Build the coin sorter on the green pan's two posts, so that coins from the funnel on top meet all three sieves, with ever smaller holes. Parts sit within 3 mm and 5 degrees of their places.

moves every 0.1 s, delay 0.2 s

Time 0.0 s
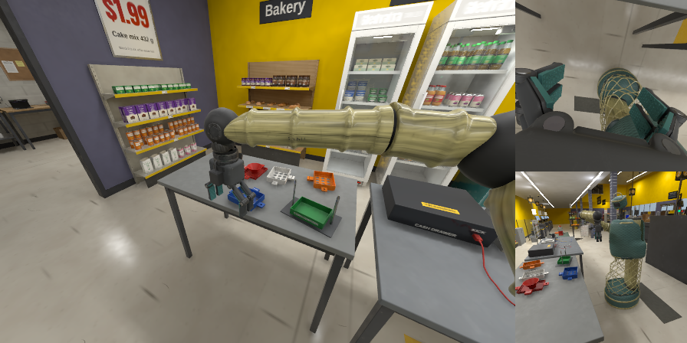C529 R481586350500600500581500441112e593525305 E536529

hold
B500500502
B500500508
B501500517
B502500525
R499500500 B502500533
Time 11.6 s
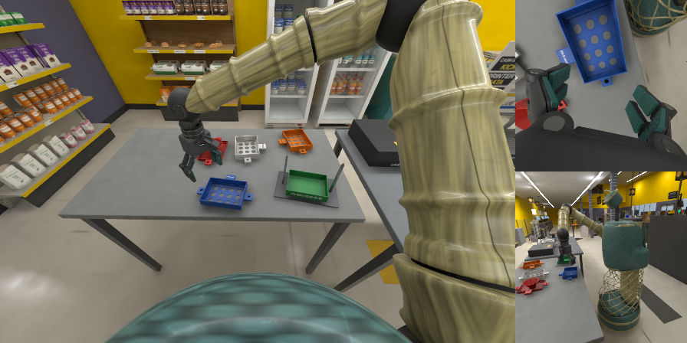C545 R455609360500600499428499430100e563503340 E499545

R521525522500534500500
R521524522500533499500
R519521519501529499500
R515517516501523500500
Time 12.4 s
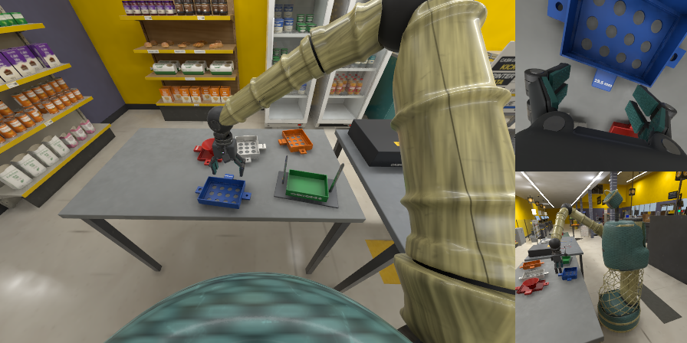C545 R471628377500600500401500511100e564503340 E499545

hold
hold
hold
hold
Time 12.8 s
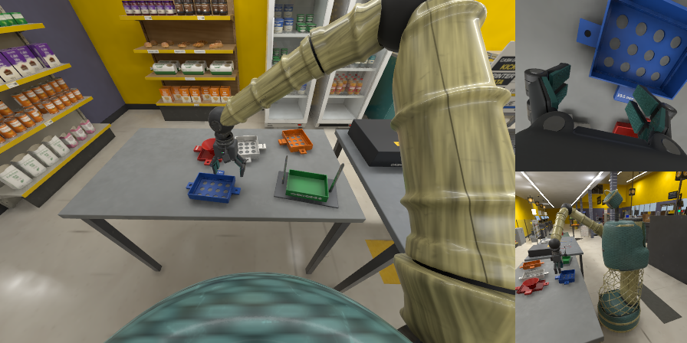C545 R471628377500600500401500514100e564503340 E499545

hold
R497500502
R491500504
R480501510
R469501517e471509507
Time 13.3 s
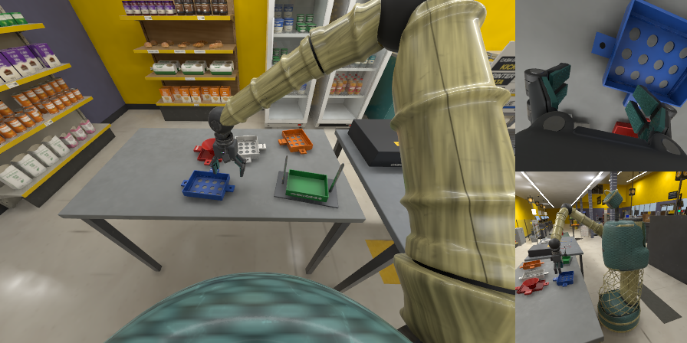C545 R471628378500600500401500513100e563503340 E499545

R465501519500501499500e467511507
R466500518
R476500512
R487500506
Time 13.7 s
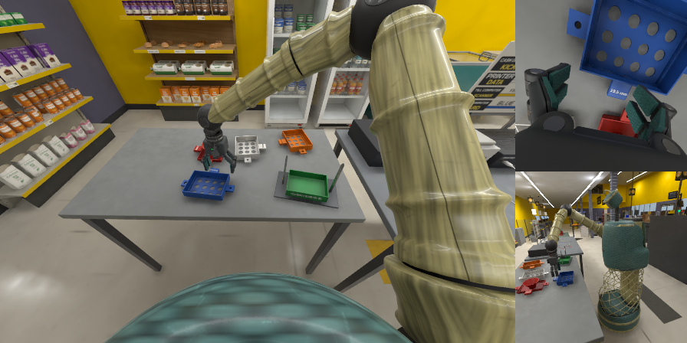C545 R459629384500600499401500514100e553508343 E499545

hold
R499499501
hold
hold
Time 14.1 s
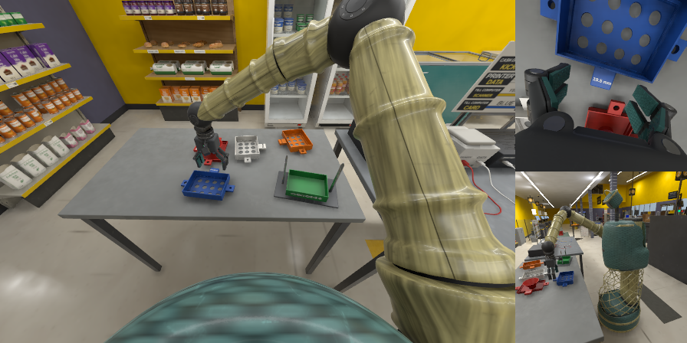C545 R452629387500600500401501514100e547511345 E499545

R500500499500500500460
R500500499500500500460
R500500500500500500460
R500500500500500500472
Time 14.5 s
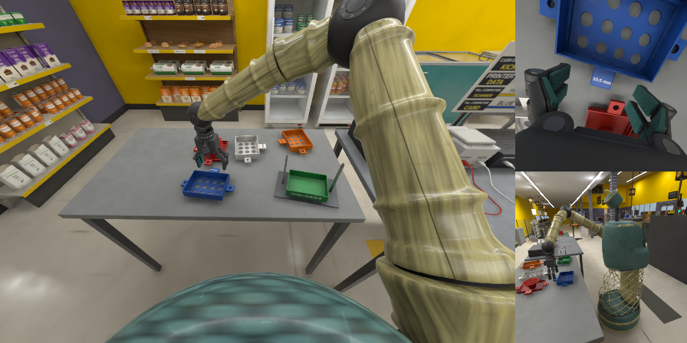C545 R452629387500600500401500514100e547511345 E499545

hold
hold
R500500500
R500502500
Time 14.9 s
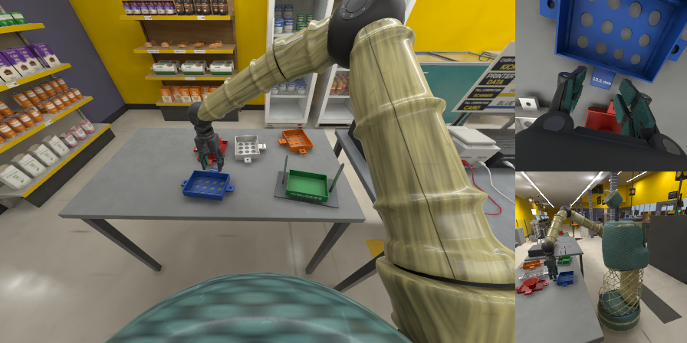C545 R452629387500600500401500514058e547511345 E499545

R500504499
R500505499
R500505499
R500505499
R500505499
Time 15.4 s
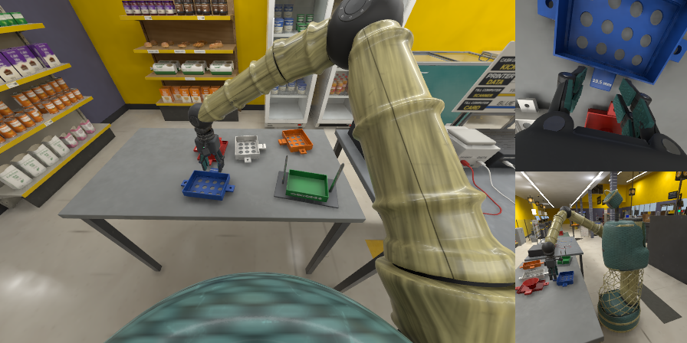C545 R452630387500600500401500514058e546511345 E499545

R500505500
R500505500
R500505499
R500505499
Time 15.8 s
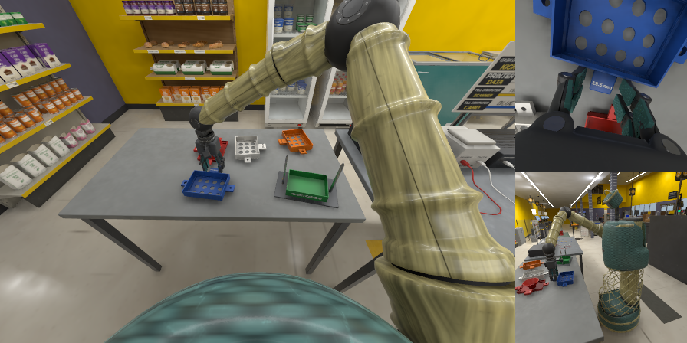C545 R452632387500600500401500514058e546512346 E499545

R500505499
R499505500500500500497
R499504500
R500504499
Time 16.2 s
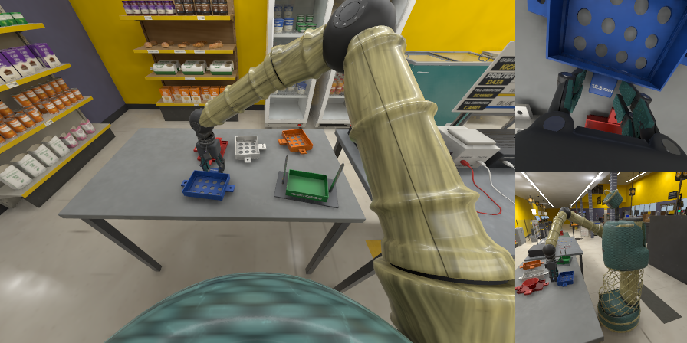C545 R452635387500600500401500514058e545513346 E499545

hold
R500501500
R500500500501500500460
R500500500500500500460
